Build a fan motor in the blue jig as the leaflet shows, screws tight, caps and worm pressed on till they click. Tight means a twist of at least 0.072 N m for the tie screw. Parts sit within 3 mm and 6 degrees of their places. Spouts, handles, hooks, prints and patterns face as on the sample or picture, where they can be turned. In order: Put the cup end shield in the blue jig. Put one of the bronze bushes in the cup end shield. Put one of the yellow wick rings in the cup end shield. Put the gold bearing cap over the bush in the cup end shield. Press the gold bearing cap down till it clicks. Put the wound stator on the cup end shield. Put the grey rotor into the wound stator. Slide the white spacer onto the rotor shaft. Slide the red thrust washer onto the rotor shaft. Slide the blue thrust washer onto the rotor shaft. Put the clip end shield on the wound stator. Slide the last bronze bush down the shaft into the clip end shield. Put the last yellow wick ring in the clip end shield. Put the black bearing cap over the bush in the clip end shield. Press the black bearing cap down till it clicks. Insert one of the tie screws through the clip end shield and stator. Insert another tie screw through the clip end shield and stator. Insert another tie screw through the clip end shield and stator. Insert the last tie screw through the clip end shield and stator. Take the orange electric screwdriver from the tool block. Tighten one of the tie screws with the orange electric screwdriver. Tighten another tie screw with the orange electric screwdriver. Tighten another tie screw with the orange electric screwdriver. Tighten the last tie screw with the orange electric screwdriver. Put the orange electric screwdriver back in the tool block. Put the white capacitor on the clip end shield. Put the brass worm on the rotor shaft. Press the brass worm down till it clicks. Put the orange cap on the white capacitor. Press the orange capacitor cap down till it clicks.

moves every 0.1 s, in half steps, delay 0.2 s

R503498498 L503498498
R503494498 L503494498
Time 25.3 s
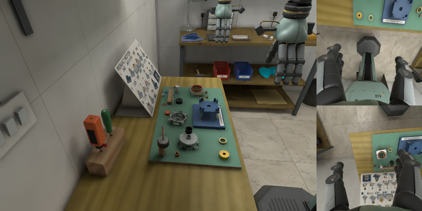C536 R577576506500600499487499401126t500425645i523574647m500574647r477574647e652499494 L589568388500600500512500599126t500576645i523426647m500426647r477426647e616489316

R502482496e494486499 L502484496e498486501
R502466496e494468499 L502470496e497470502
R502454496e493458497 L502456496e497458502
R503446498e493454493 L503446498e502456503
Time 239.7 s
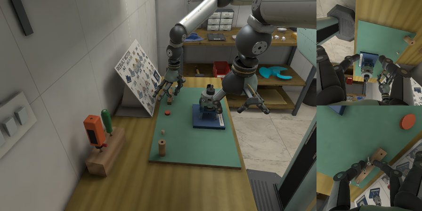C536 R515641471498600498415497447017t500482645i523602629m500516646r477603629e574532505 L553596373499599517400499499046t500533645i523398630m500469646r477398630e576510292

Rt500503500m500497500
R504498502t500504500m500495500
Rt500504500
Rt500504500m500495500
R503498500t500504500m500495500
Rt500504500m500495500
Rt500501500m500498499
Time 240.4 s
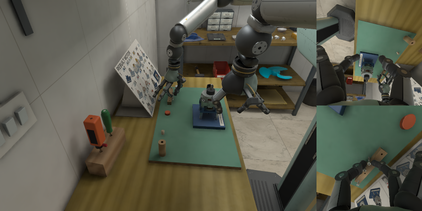C536 R515641472498600498415497447008t500486645i523602629m500511647r477603629e574532505 L553596373499599517400499499046t500533645i523398630m500469646r477398630e576510292

Ri500498502r500498502
Ri500497503r500497503
hold
Ri500497502
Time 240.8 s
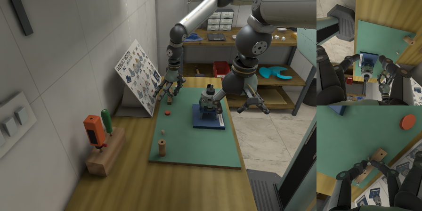C536 R515641471498600498415497447006t500486645i523602630m500511647r477602630e574532505 L553596373499599517400499499046t500533645i523398630m500469646r477398630e576510292

Ri500499500
hold
R503494500i500500501
R503488500
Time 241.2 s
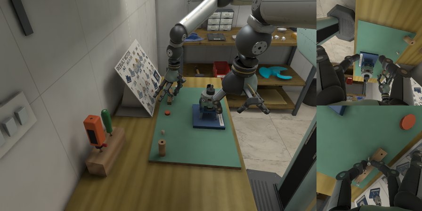C536 R515641471498600498415497447006t500486645i523598632m500511646r477600632e574532505 L553596373499599517400499499046t500533645i523398630m500469646r477398630e576510292

R502480503i500499501
R502472503
R503472500
R503480500
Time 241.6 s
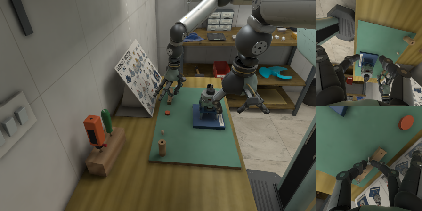C536 R515638472498600498415497447006t500486645i523598633m500511646r477600632e574529506 L553596373499599517400499499046t500533645i523398630m500469646r477398630e576510292

R504490502
R501494502t500501499
Rm500499500
hold
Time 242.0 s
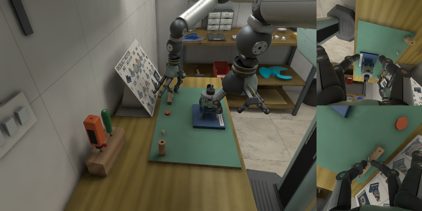C536 R515635471498600498415497447006t500486645i523598633m500511646r477600632e574528506 L553596373499599517400499499046t500533645i523398630m500469646r477398630e576510292

R504498502
Rm500498499
hold
hold
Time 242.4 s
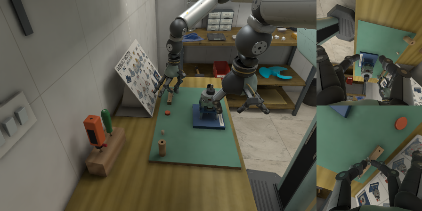C536 R515635471498600498415497447007t500486645i523598633m500511647r477600632e574528506 L553596373499599517400499499046t500533645i523398630m500469646r477398630e576510292

R504488499500498500500
R509474496500494500500
R522454487500490500500
R540440477500482500500
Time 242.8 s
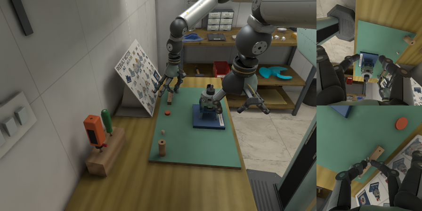C536 R515633471498600498416497446006t500486645i523598633m500511646r477600632e575526507 L553596373499599517400499499046t500533645i523398630m500469646r477398630e576510292

R556428465498472501500e517446520
R571420455500462500500e519438516
R581422448500454500500e519440509
R585428443500448500500
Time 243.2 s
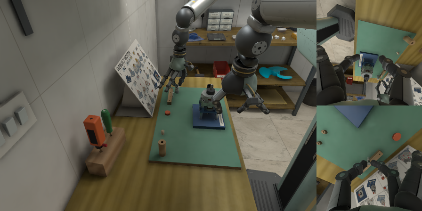C536 R524619465497600497426496432006t500486645i523598633m500511646r477600632e579514512 L553596373499599517400499499046t500533645i523398630m500469646r477398630e576510292

R586434442500448500500
R589440439500450500500
R592456440499454498500e506464488
R587472443499460498500e501472480
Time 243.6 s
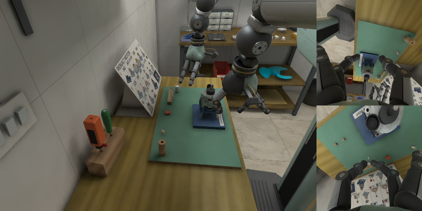C536 R543604452497600497457496410006t500486645i523598633m500511646r477600632e583503513 L553596373499599517400499499046t500533645i523398630m500469646r477398630e576510292

R571502452499470498500e492494481
R553530465497480500500e485516482
R530544484499490498500
R512544496500496500500
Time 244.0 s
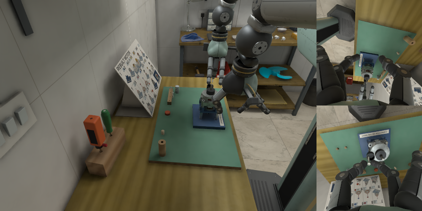C536 R560601441498600496483495402006t500486645i523598633m500511646r477600632e581501509 L553596372499599517400499499046t500533645i523398630m500469646r477398630e576510292

R503532500
R503518500
R504508502
hold
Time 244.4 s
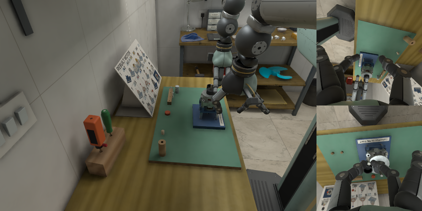C536 R562609439498600496486495401006t500486645i523598633m500511646r477600632e579506507 L553596373499599517400499499046t500533645i523398630m500469646r477398630e576510292

hold
hold
hold
hold
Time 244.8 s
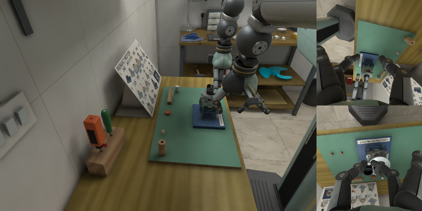C536 R562610439498600495486495401006t500486645i523598633m500511646r477600632e579506507 L553596373499599517400499499046t500533645i523398630m500469646r477398630e576510292

R503500500
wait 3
R503502500
R503508500501500502500
R503510500
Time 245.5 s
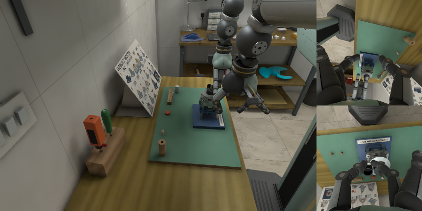C536 R562610439498600496486495401006t500486645i523598633m500511646r477600632e579506507 L553596373499599517400499499046t500533645i523398630m500469646r477398630e576510292

R504506502
R504504502
R504504502
hold
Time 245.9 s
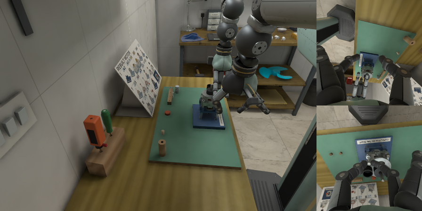C536 R562612439497600496486496401006t500486645i523598633m500511646r477600632e578507506 L553596373499599517400499499046t500533645i523398630m500469646r477398630e576510292

R501500502
hold
hold
hold
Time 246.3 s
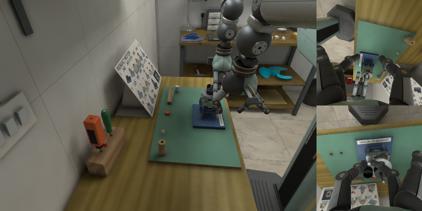C536 R562613439497600496486496401006t500486645i523598633m500511646r477600632e578508506 L553596373499599517400499499046t500533645i523398630m500469646r477398630e576510292

Rm500499500
Rt500499500m500499500
Rm500501500
Rt500499500
Rt500499500m500502500
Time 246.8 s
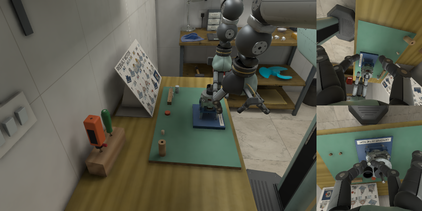C536 R562613439497600496486496401007t500486645i523598633m500511647r477600632e578508506 L553596373499599517400499499046t500533645i523398630m500469646r477398630e576510292

Rt500498500m500502500
Ri500501499m500503500r500501499
Rt500499500i500503498r500502498
R503496500i500504497
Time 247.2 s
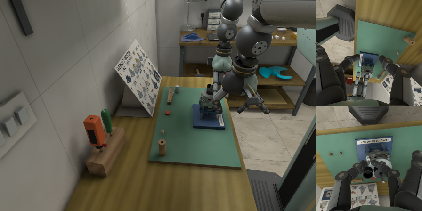C536 R562613439497600496486496401010t500484645i523598633m500513647r477600632e578508506 L553596373499599517400499499046t500533645i523398630m500469646r477398630e576510292

R503488500m500501500r500503497
R504476502i500501499r500504496
R504462502
R503454500
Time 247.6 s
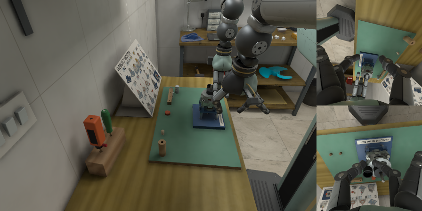C536 R562611439497600496486496401013t500484645i523602630m500515647r477599632e579506507 L553596373499599517400499499046t500533645i523398630m500469646r477398630e576510292

R501454502i500502498
R501464502e511474502
R503476500
R503484500
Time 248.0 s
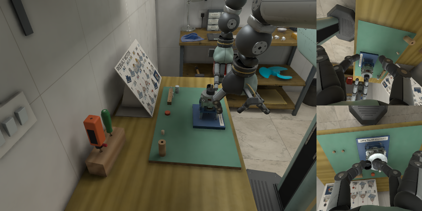C536 R562602439497600496486496401013t500484645i523600631m500515647r477599632e581500508 L553596373499599517400499499046t500533645i523398630m500469646r477398630e576510292

hold
hold
hold
hold
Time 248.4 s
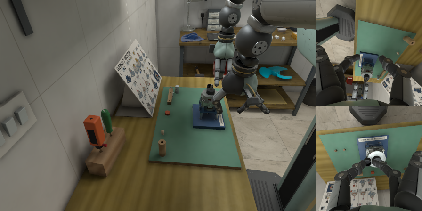C536 R562599439497600496486496401013t500484645i523600631m500515647r477599632e582499508 L553596373499599517400499499046t500533645i523398630m500469646r477398630e576510292

hold
R491498511t500498500m500502500
R477500523
R456512541
R435526558
R424538569e501524519
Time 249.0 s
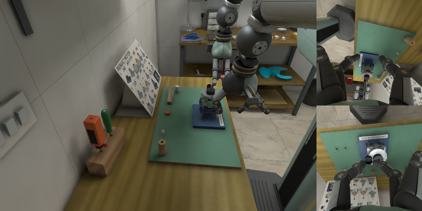C536 R558600442497600496486496401016t500482645i523600631m500516647r477599632e583500511 L553596372499599517400499499046t500533645i523398630m500469646r477398630e576510292

R420544574500500500500
R422548570
R424552569502500499500
R424556566
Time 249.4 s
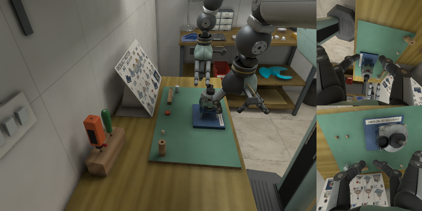C536 R540609457499600496486495401017t500482645i523600631m500517647r477599632e582507514 L553596373499599517400499499046t500533645i523398630m500469646r477398630e576510292

R426560565500500500500e480538482
R435560558
R444556549
R462552537
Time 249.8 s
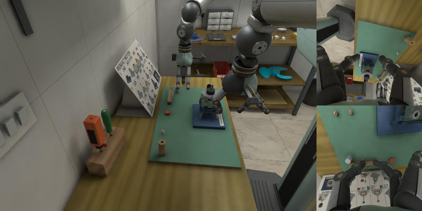C536 R523622471500600496486496401017t500482645i523600631m500517647r477599632e578516511 L553596373499599517400499499046t500533645i523398630m500469646r477398630e576510292

R479540522e490550492
R492528510
R501520504
hold
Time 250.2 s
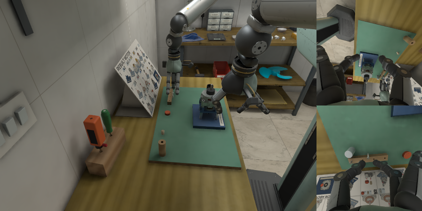C536 R515633478500600495486496401017t500482645i523600631m500517647r477599632e576525509 L553596373499599517400499499046t500533645i523398630m500469646r477398630e576510292

R503500500
hold
hold
hold
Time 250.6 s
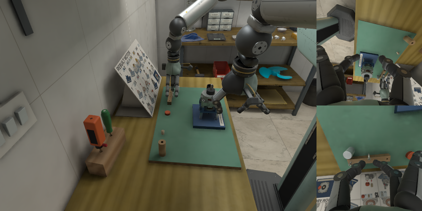C536 R515635478500600496486496401017t500482645i523600631m500517647r477599632e576526509 L553596373499599517400499499046t500533645i523398630m500469646r477398630e576510292

R502506499
R500516497
R502522499
R501524502
R503518500
R503510500
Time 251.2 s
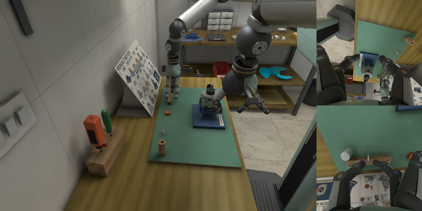C536 R515638478500600496486496401017t500482645i523600631m500517647r477599632e575529508 L553596373499599517400499499046t500533645i523398630m500469646r477398630e576510292

R503504500
hold
hold
hold
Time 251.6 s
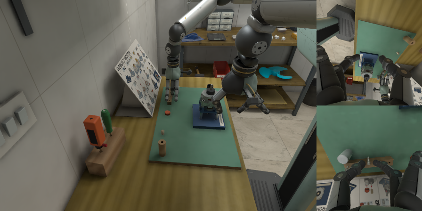C536 R515641477500600496486496401017t500482645i523600631m500517647r477599632e575530507 L553596373499599517400499499046t500533645i523398630m500469646r477398630e576510292

hold
Rt500503500i500502498m500496500r500503497
Rt500505500m500495500
Rm500495500
Rt500505500m500495500
Rt500505500m500495500r500504496
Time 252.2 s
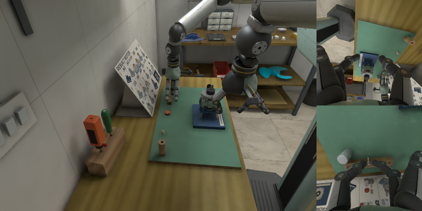C536 R515641477500600496486496401010t500485645i523600632m500513647r477598633e575530507 L553596373499599517400499499046t500533645i523398630m500469646r477398630e576510292

Rt500505500m500494500
Rt500500499i500502498m500497499r500504497
Rt500500499i500501499r500503497
Rr500502498
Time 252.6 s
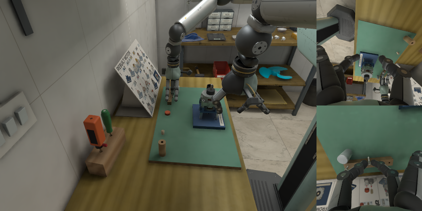C536 R515641477500600496486496401005t500488645i523600632m500511648r477599633e575530507 L553596373499599517400499499046t500533645i523398630m500469646r477398630e576510292

Rm500498498
Rm500499499r500498502
hold
hold
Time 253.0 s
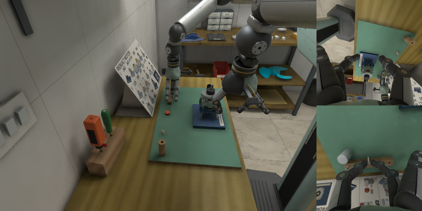C536 R515641477500600496486496401006t500486645i523599633m500510647r477600631e575530507 L553596373499599517400499499046t500533645i523398630m500469646r477398630e576510292

R503490500i500501499r500500499
R503480500r500501499
R502472503r500501499
R504470502r500499501
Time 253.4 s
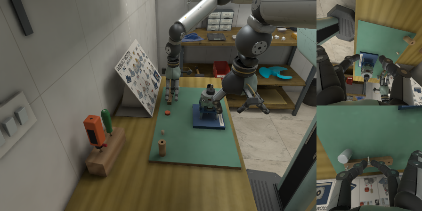C536 R515639477499600496486496401006t500486645i523598634m500511647r477599632e575529508 L553596373499599517400499499046t500533645i523398630m500469646r477398630e576510292

R503474500
R503480500
hold
hold
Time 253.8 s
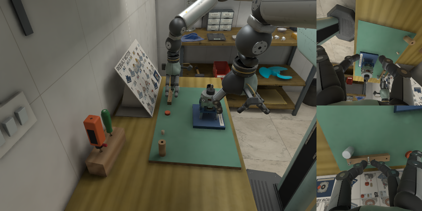C536 R515634477500600496486496401006t500486645i523597634m500511647r477598633e576526509 L553596373499599517400499499046t500533645i523398630m500469646r477398630e576510292

hold
hold
hold
R503484500500496500500
R505468497500494500500
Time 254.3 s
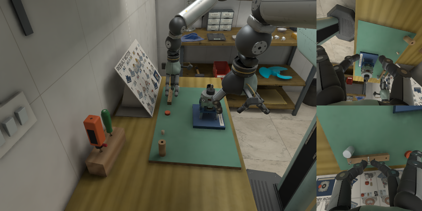C536 R515634477500600496486496401006t500486645i523597634m500511647r477598633e576526509 L553596373499599517400499499046t500533645i523398630m500469646r477398630e576510292

R513448484500488500500
R523434467500480500500e505454497
R537424442500468500500e505444489
R550426421499456498500e503442480
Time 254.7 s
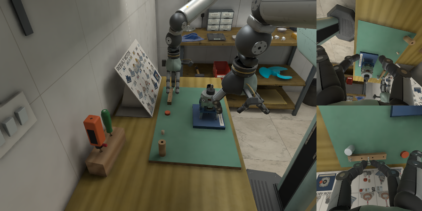C536 R517625475500600496493496400006t500486645i523597634m500511647r477598633e577518510 L553596373499599517400499499046t500533645i523398630m500469646r477398630e576510292

R556436409499450498500e499448471
R560444401499446498500e496456463
R562456397499446498500e492466454
R562468397499450498500e490472448
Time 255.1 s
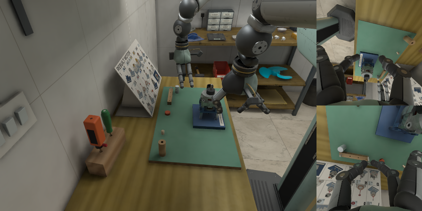C536 R527610457501600496527495404006t500486645i523597634m500511647r477598633e578506505 L553596373499599517400499499046t500533645i523398630m500469646r477398630e576510292

R562482400499456498500e488482445
R552494414499466498500e486496449
R541512437499476498500e486508459
R528524460499486498500e488512469
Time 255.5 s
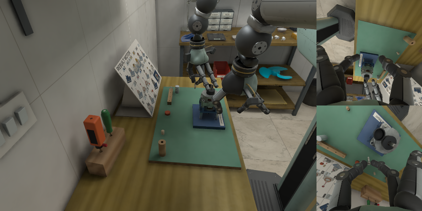C536 R540605434503600496559495420006t500486645i523597634m500511647r477598633e575502493 L553596372499599517400499499046t500533645i523398630m500469646r477398630e576510292

R516524481
R505518497
R501508502498500501500
hold
